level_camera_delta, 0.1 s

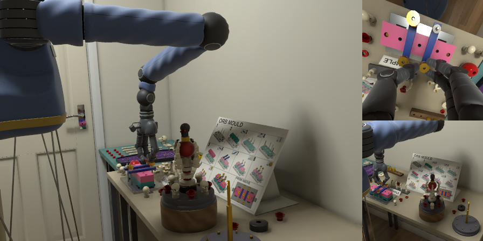R -161 403 1606, -3 100 2, -60 -4 80, 12, tips 0 -17 176, 15 18 178, -15 17 178. Base. Camera 505, -1 15 99, 100 5 0

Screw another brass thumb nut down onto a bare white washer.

R498500500499548500488t500510496i500494497m500492497 B500500500
